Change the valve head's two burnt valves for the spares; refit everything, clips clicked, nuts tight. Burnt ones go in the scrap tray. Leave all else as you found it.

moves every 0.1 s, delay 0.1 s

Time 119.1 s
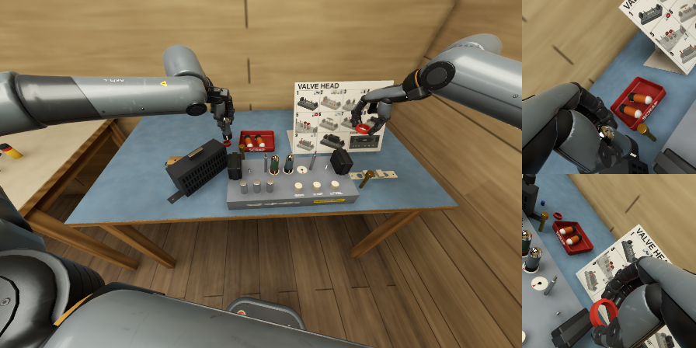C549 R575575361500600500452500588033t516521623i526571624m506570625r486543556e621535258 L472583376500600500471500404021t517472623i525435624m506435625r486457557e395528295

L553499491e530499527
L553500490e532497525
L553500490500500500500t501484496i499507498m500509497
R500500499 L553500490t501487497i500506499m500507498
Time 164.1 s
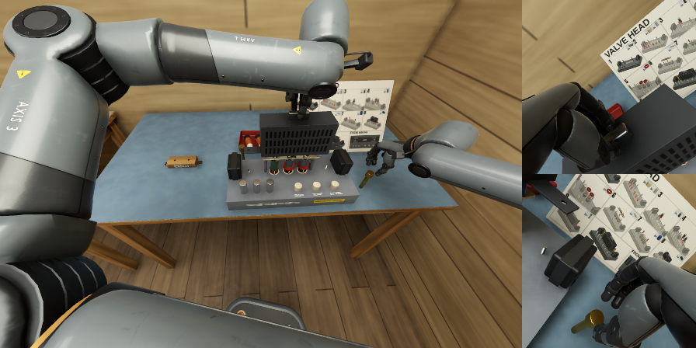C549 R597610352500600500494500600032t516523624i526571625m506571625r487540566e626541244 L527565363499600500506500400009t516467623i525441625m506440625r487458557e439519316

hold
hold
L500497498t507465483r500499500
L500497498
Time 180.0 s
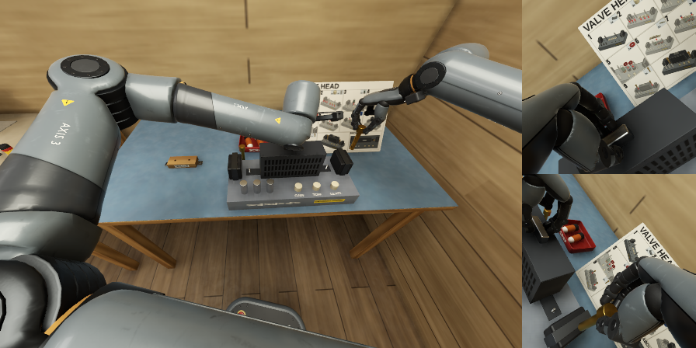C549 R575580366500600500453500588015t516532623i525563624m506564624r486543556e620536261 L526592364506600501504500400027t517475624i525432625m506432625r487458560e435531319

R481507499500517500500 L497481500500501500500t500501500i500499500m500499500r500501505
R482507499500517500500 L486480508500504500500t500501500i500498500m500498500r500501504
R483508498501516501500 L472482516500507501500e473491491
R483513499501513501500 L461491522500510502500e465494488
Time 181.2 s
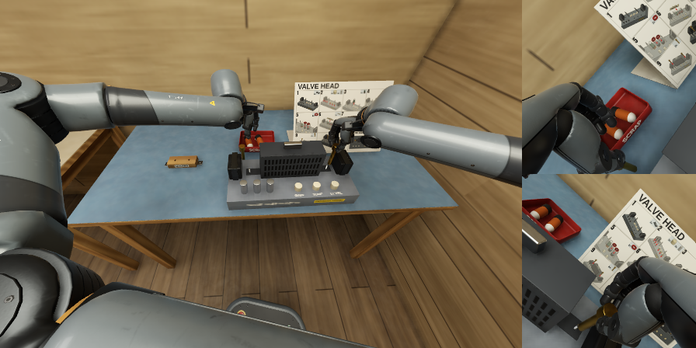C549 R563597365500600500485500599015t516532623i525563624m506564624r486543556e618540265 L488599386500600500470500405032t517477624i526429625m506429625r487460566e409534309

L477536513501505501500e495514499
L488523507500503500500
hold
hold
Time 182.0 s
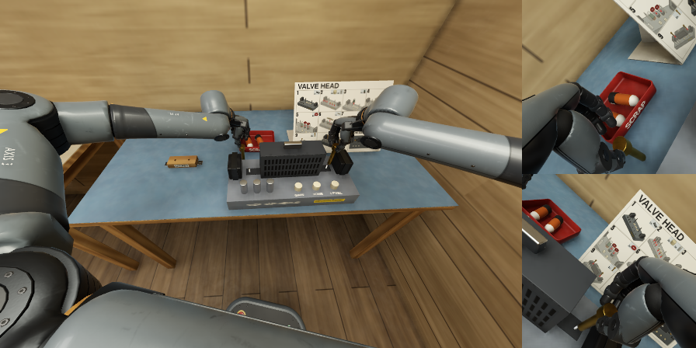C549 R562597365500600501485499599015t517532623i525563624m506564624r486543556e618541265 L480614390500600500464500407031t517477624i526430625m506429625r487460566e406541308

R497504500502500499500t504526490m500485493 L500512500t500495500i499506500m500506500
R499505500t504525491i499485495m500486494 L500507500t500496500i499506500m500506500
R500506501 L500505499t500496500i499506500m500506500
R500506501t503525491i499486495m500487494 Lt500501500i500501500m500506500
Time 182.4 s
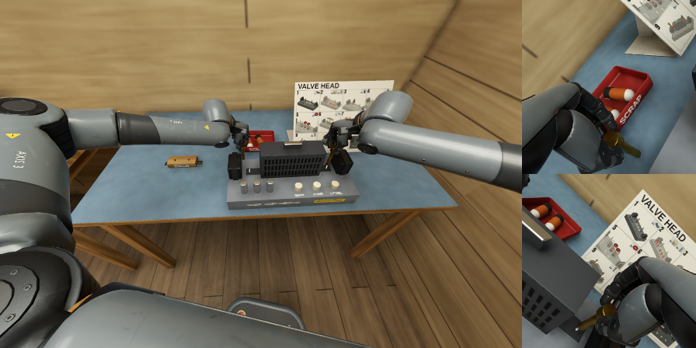C549 R562599365501600503485498599015t517531623i525563624m506564624r486543556e618542265 L480618390500600500464500407020t517472624i525436625m506436625r487460566e406542309

R500506500t503525491 Lt500495499i500504499m500502499
R500506499 Lt501484495i499508497m500505496r500499498
Rt503524491i499487496m500488495 Lt503475492i499512496m500509495r500500497
Lt503477493r500500497
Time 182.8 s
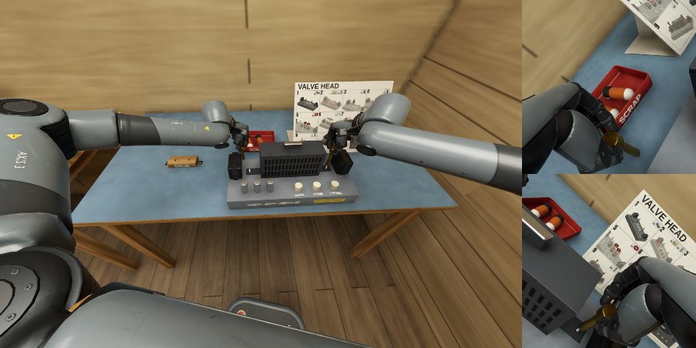C549 R562599365501600503485497599015t517531624i525563624m506563623r486543556e618542266 L480618390500600500464500407017t516471623i525438625m506438624r487459565e406543309

Lt503478493i499512496m500510496r500500497
L500495501r500500497
L500490501t503477492i499513496m500511496r500500497
L501486501r500500497
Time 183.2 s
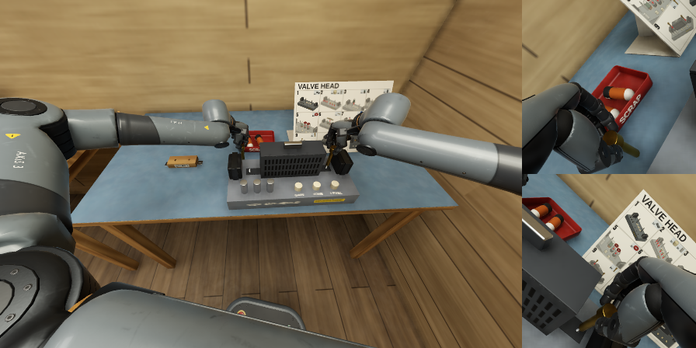C549 R562599365501600503485497599015t517531623i525563624m506563624r486543556e618542266 L480616390500600500464500407016t517471623i525438625m506438624r487460561e406542309

L501483499t503476491i499513495m500511495
L503470495t503475491i499514495m500512495r500499498
L505460488500499500500r500499498e494480492
L509465476500493500500e493482491
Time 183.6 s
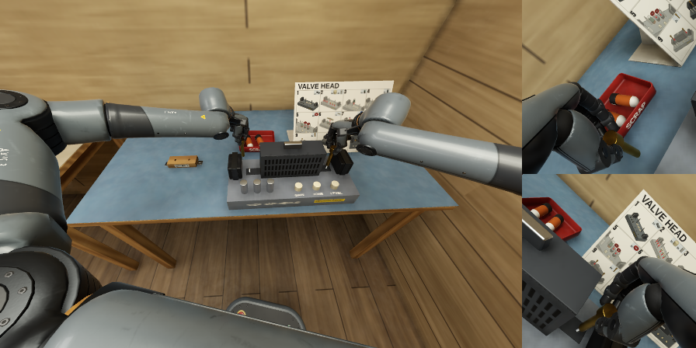C549 R562599365501600503485497599015t517531623i525563624m506564624r486543556e618542266 L480607388500600500464500407016t517470623i525438625m506438625r487459558e405539307

L512476464500486500500e494486492
L514483456499482501500r500499499
L516487454499483500500
L515496459499485500500
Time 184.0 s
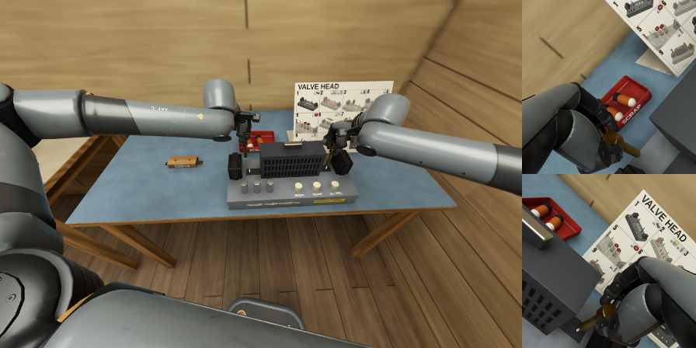C549 R562600365501600503485497599015t517531623i525563624m506564624r486543556e618542266 L486596370500600500486500401016t517470623i525438625m506438625r486458557e402532304

L512503467500488500500
L507505481500493501500
R501506500
L501501500499500500500
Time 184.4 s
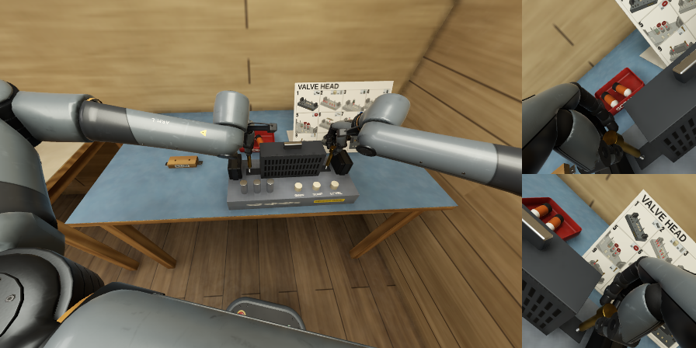C549 R562600365501600503485497599015t517531623i525563624m506564624r486543556e618543266 L489597361500600501498501400016t517470623i525438625m506438625r486458556e403533305

Rt502524491m500489495
R501505499
R501497499 L500502501499500500500
R501490500 L500504501498500500500
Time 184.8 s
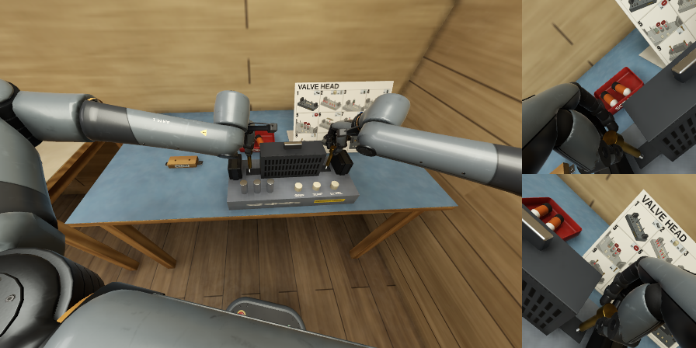C549 R562599365501600503485498599015t516531623i525563625m506564624r486543556e618542266 L489597361500600500497500400016t517470623i525438625m506438625r486458556e403533305

R501489501 L500504501
L500504501499500500500
L499505501
L499506502
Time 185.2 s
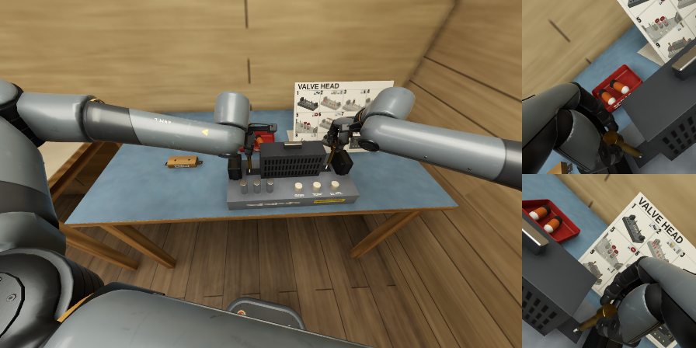C549 R562597365501600503485498599015t516531623i525563625m506564624r486543556e618541265 L489599361500600498497498400016t517470623i525438625m506438625r486458556e404533305

L499506501
L500506499
L500504499
hold
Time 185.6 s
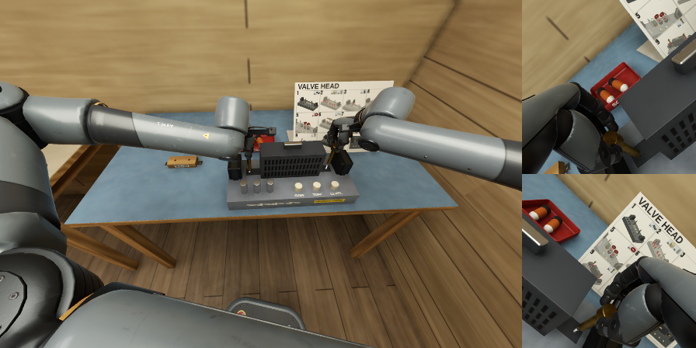C549 R562597365501600503485498599015t516531623i525563625m506564624r486543556e618541265 L489602361500600498497498400016t517470623i525438625m506438625r486458556e404535305

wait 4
L500499500
hold
hold
hold
R499501499499500501500
R499502499
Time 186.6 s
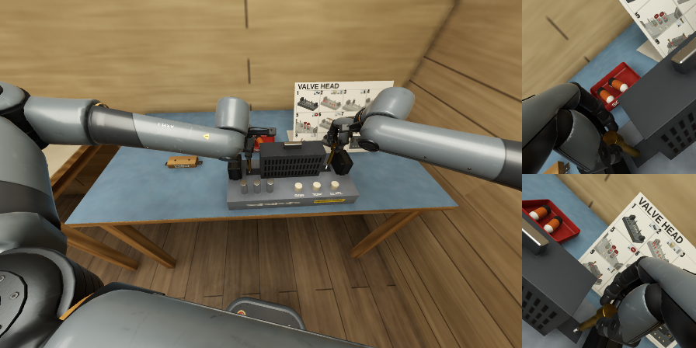C549 R562597365501600502485498599015t516531623i525563625m506564624r486543556e618541265 L489602361500600498497498400016t517470623i525438625m506438625r486458556e404535305

R499503499499500501500
R499504499498500501500
R500505500
R502505502e500499500
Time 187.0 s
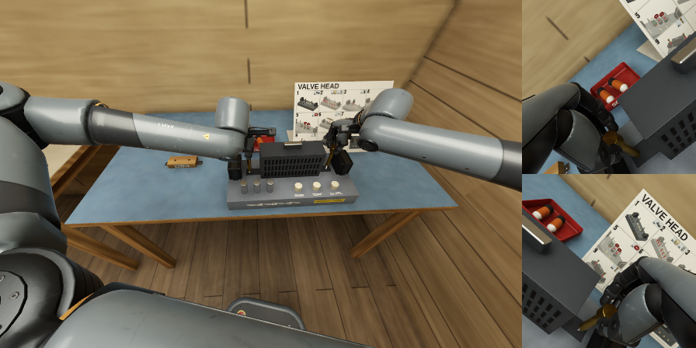C549 R561599365499600500485500599015t516531623i525563625m506564624r486543556e618542266 L489602361500600498497498400016t517470623i525438625m506438625r486458556e404535305

R501506501e500499500 Le502497500
R500505500
R500504499
hold
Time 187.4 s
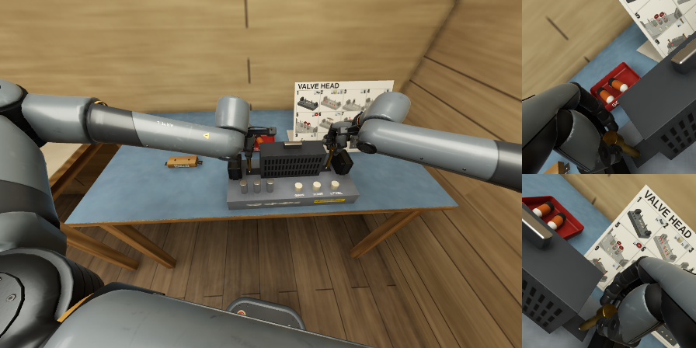C549 R561601365499600500485500599015t516531623i525563625m506564624r486543556e618541266 L489601361500600498497498400016t517470623i525438625m506438625r486458556e404533305

hold
hold
R500503500t504532486i499482493m500485494 L500503500t505467486i498519493m500516492
R500506500t503526490i499486495m500488495 L500506500t504473490i499515495m500513494
R500505500t501509498i500495499m500496499 L500505500t501491498i500505499m500504499
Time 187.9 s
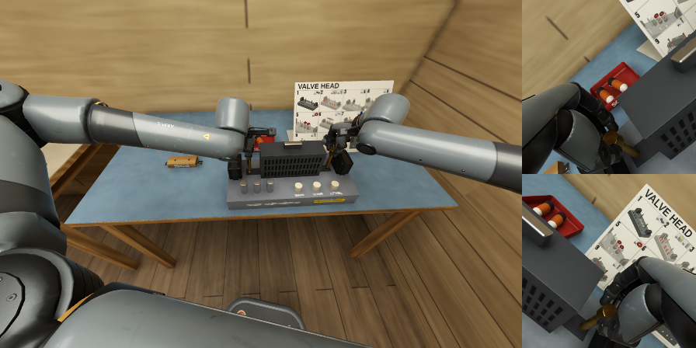C549 R562602365499600500485500599015t516532623i525563624m506564624r486543556e618542266 L489603361500600498497498400015t517470623i525438625m506439625r486458556e404534306

Rt500499500i500501500m500501500 L500502500t500501500i500499500m500499500
Rt500499500i500502500 Lt500501500i500498500m500498500
Rt500498500i500502500m500501500 Lt500501500i500497500m500497500
R499500499t500498500i500502500m500502500 Lt500501500i500497500m500497500
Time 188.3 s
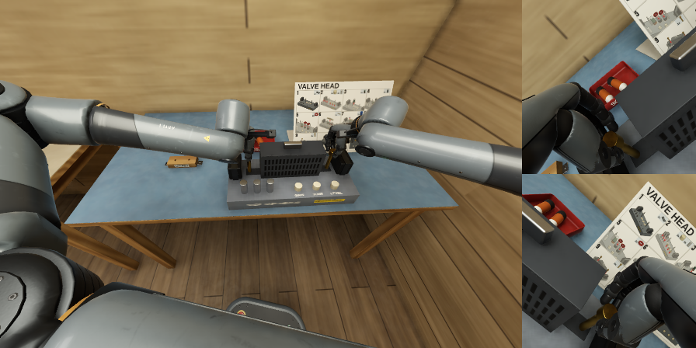C549 R562602365499600500485500599020t516529624i525565625m506566624r486543556e618542266 L489603361500600498497498400021t516474624i525436625m506437625r486458556e404534306

Rt500497500i500503500m500503500 Lt500502499i500496500m500496500
Rm500503499 Lt501502499
Ri500501500
Rt501498500m500500499r500499502 Li500498500m500498500r500501502
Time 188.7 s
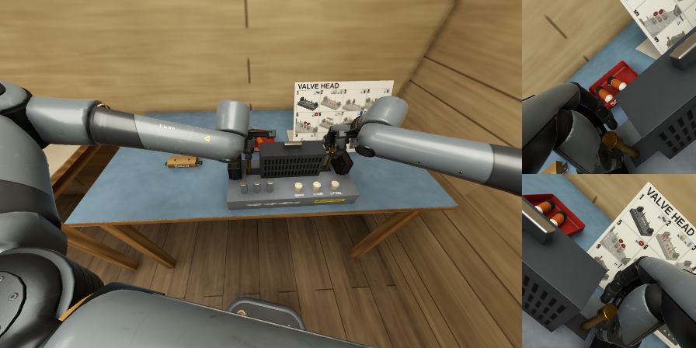C549 R561602365499600500485500599026t516526624i525568625m506569624r486543556e618542266 L489603361500600498497498400026t517476623i525433625m506433625r486458556e404534306

Rm500498501r500499505 Lt500499501i500499500r500501505
Rr500499505 Lm500499500r500502506
Rm500499501r500499505 Lr500501506
R501499501500497500500r500499505 L500499499501497500500r500501505
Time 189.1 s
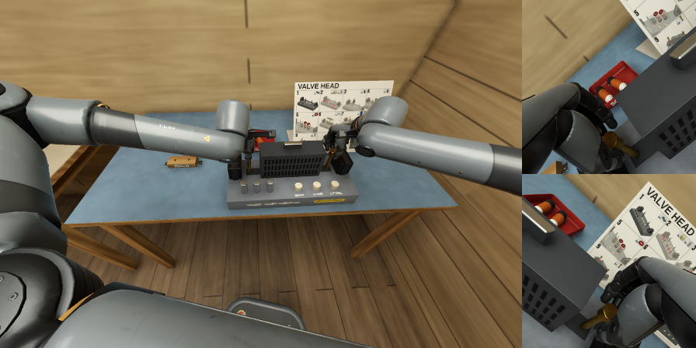C549 R561602365499600500485500599026t517525624i525568625m506568625r487542561e618542266 L489603361500600498497498400027t517475624i525431625m506432625r487460562e404534306

R502499502500493500500t500503500i500497500m500497500r500499505 L499499499502492500500
R502499501500483500500t500505500i500495500m500495500r500499503 L500499499502480500500
R501500500500475500500t500505500m500495500 L501500499500467500500t500497500i500504500m500503500r500500501
R501500500500481500500t501509498i500496499m500496499r500500499 L501500500500461500500t500494500i499506500m500505500e531501520
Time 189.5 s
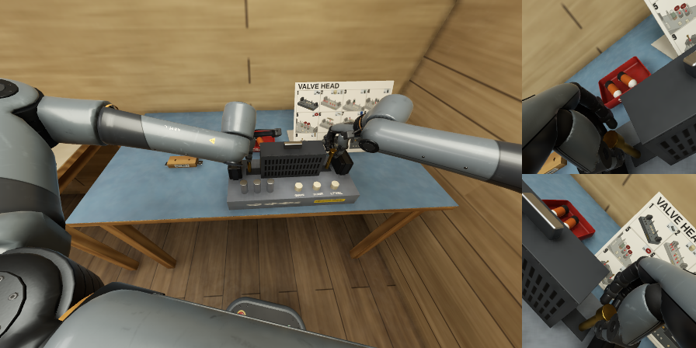C549 R562602365500600500467500595020t517528624i525565625m506565625r487540566e618542266 L489603361500600500518500402027t517475624i525432625m506432625r487460566e406535308

Rt502519494i499491497m500492496r500500497 L501500500500463500500t500499500i500502500m500501500
Rt502525491i499488496m500489495 L500500500500476501500t501490497i500505498m500504498r500500499
R500500500500503500500t501521492i499489496m500491495r500500497 Lt502481494i499508497m500508497r500500497
R499500500500518499500t501521493i499488496m500490496r500500497e501512500 Lt502477492i499511496m500510496
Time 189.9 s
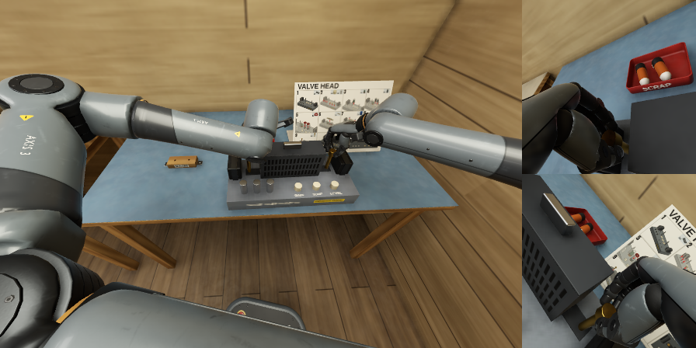C549 R562603365499600500457500590016t517531623i525564625m506563624r487540564e618542266 L489603361500600500558500418018t517470623i525437624m506435624r487460566e417536314

R500500500500535499500t501519494r500500497e501523502 L499500500500500500500t503471488i499514495m500513494r500500497
R500500500500546500500i499489497m500490497r500500497 L499500500500512500500r500500497
R500501500501553500500t502517495i499490497m500491497r500500497 L499500501500534500500m500513495r500500497
R500500499501556500500t502515495i499491497m500492497 L498500501500551500500t504473489r500500497e462496475
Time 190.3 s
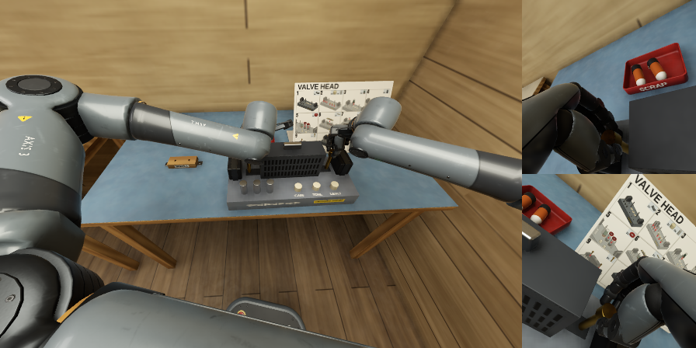C549 R562603365500600499509501600016t516531623i525563625m506564624r487541560e617549268 L489604361500600500547500412015t517469623i525437624m506436624r487460562e416536314

R500500499500557500500t502513496i499492498m500493497r500501498e474506533 L498500501500557500500t503475491i499513496m500511496r500500497
R500500499500547500500t501506498i500496499m500496499r500501500 L499500501501557500500t503477492i499511497m500509496
R501500499500530499500t499500500i500499500m500499500r500500501 L499500501501556500500t502480493i499509497m500507497r500499498
R501499498499515500500t499499500i500500499m500501500 L499499502501547500500t501488497i500505499m500504499r500499500e484493483
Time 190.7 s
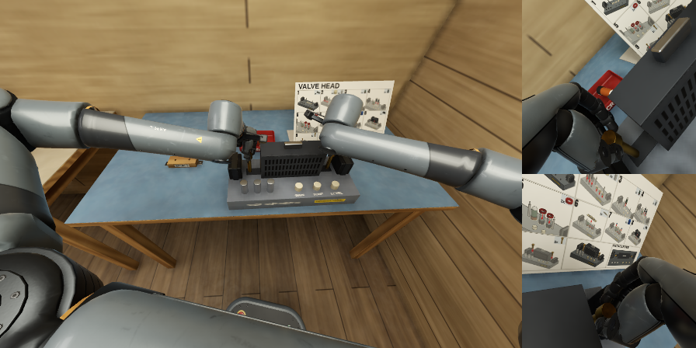C549 R562602365500600501574500568017t517531623i525565625m506565625r487541558e608552280 L489603360500600499468499405016t517470623i525438624m506437624r487460558e401534303

R501500498499506500500t499499500i500501500m500501500 L500498502501531500500t500499500i500501500m500501500r500500501
R501501499499491500500t500498500i500501500m500502500 L500498502501517499500t499500500i500499500m500499500
R500501500499468500500t500497500i500501500m500503500 L500499502501507499500t499500500m500498500
R499500500499451500500t500497500i500501500e527492470 L499500501500492500500t499500499i500498499m500497499e498500499
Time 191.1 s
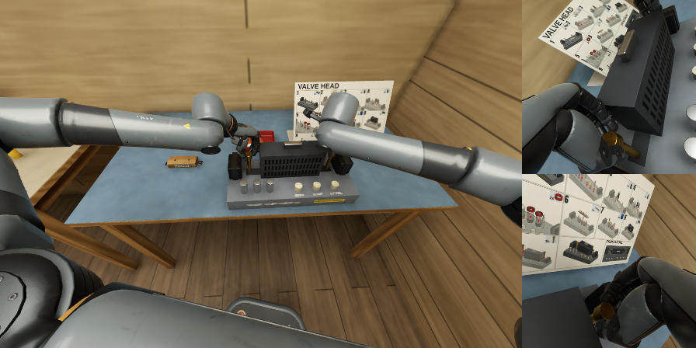C549 R562602365500600500565500576023t517528623i525568625m506567625r487541559e609552278 L489603361500600500433500426020t518473624i525437624m506436624r487460559e397532298

R500500500500445500500 L500500500500470500500t499501499i500497500m500497500e501516506
R500500500500445500500r500500501 L501500500500454500500i500497500
R500500500500448501500r500499502 L500500500500449499500
R500500501500450501500e507484487 L501500500500451499500t500501500r500500502
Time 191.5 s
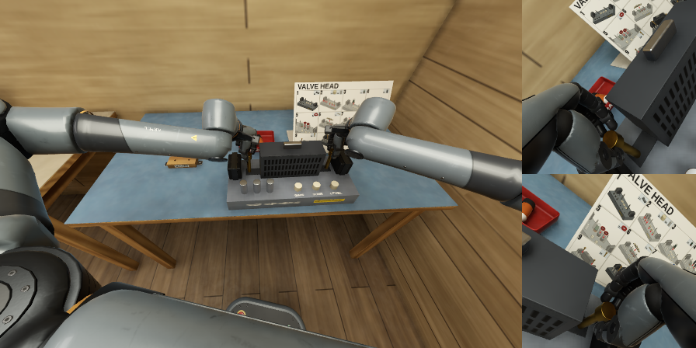C549 R562602365501600500501500600026t517526623i525568625m506568625r487541560e616549269 L489603361500600500474500403024t517474623i525434624m506434624r487460559e398537301

R501499501500453501500r500500504 L501500500500454500500m500499500r500500503e532504525
R501498501500457501500r500500504 L501500500500456501500i500499500r500500505
R499498501500462501500t500504501i499495500m500495500r500500505 L500500500500455501500r500500505
R498499500500472501500 L500500500500450501500m500499501e540507522
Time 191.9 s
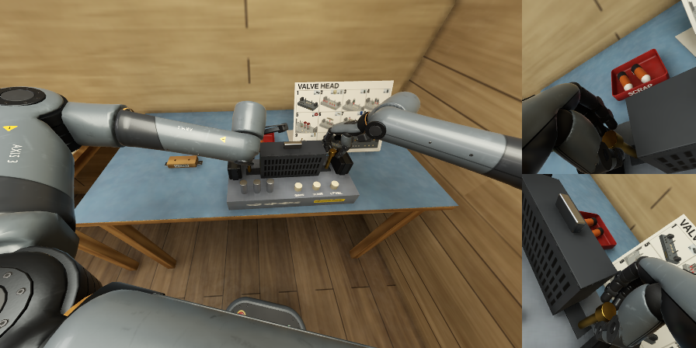C549 R562602365501600500434501576024t517527624i525567625m506567625r487540565e617545268 L489603361501600500549500413026t517475623i525433624m506433624r487460564e414540313

R499499500500483501500t500502499i500497499m500498499 L501500499499452500500t500497501i500503501m500503501r500500503e541497518
Rt500503499i500498499m500498499 L501500498499467501500t500496500m500504500e531491511
R500499500500505500500m500498500 L500499499500482501500t500496500i500504500m500504500r500500501e518489505
R500499500500522500500t501507498i500496499m500497499 Lm500502499
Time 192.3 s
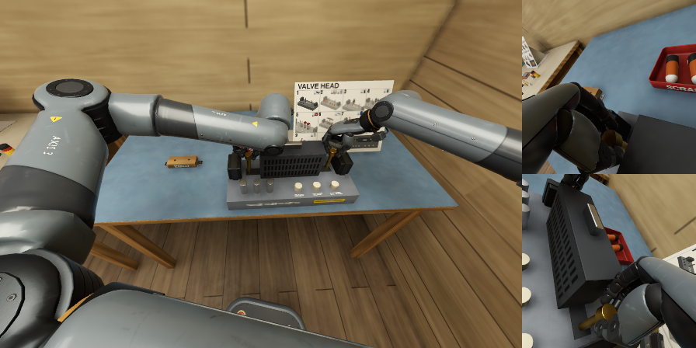C549 R562603365500600500424500566019t517528624i525564625m506564624r487540567e616546269 L488603361500600500584500446021t517472623i525435625m506435625r487460567e424539318

R500499500500536500500t502517495i499491498m500492497r500500498 Lt501487496i499507497m500507497r500500498
R499500499500542500500t503527490i499486495m500488494r500500497e505504492 L500500499500511500500t502475491i499512496m500511495r500500497
R499500499501544500500t503525491r500500497e503522498 L501500500500529500500t503470488i499514495m500513494r500500497
R499499499501546500500t503523492i499487496m500489495r500500497 L500499500500542500500t503471488i499515495r500500497
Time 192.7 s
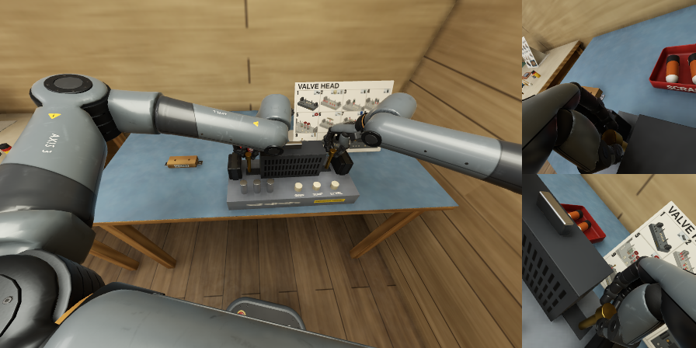C549 R562602365500600499475501597016t516531623i525563624m506563624r487540564e618548266 L489603361500600500575500433016t517470623i525437624m506437624r487460564e422537317

R500499500501551500500t503522493m500489496r500500497 L499499500500550500500t504471488m500514494r500500497
R499499500501555500500t503520493i499488496m500490496r500500497 L499499501500555500500t504472489m500513494r500500497
R500499499500556500500t503517494i499490497m500491496r500500497 L499499501501556500500t504474490i499513496m500512495r500500497
R500499499500551500500t503514496i499491498m500492497e474503531 L500499501501556500500t503477492i499511497m500510496r500500497
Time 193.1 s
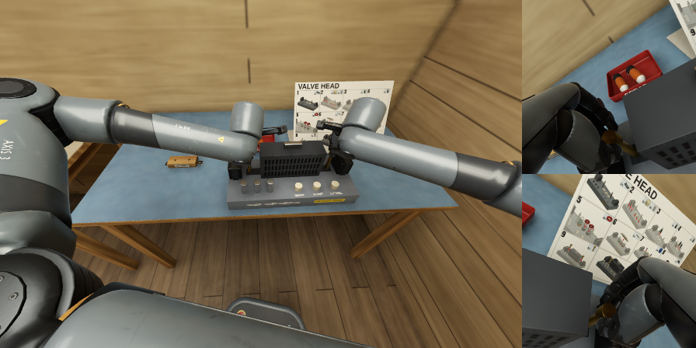C549 R562602365499600500541500591016t516531623i525564625m506564624r487540560e615552272 L489603361500600499516499401016t517470623i525437624m506438624r487460561e410536310

R500499499500531499500t502511497i499492498m500493498r500501498 L500499501501555500500t502480493i499509497m500508497
R501499499500511499500t502510498i499493498m500494498r500501498 L500499501501551500500t501484495i499507498m500506498r500499498
R501499498t501508498m500495498 L500498502501532499500t501487496i500506498m500504498
Rt501507498i500494498r500501499 Lt501488497i500505499m500504499r500499499
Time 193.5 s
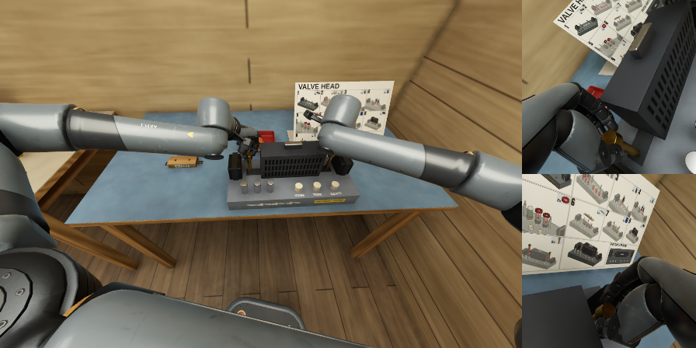C549 R562603365500600501572499569017t517531623i525565625m506564625r487541558e608554280 L489604361499600500444500417017t517471623i525437624m506438624r487459558e398535300

R500499499t500505498i500495498m500496498 Lr500499499
Rt500504499r500501500 L500498501500500500500t501483495i500506498m500505498r500499499
R500499499499500500500t501507498i499493498m500495498 Lr500499499
Rt501513496i499490497m500493497 Lt501484496
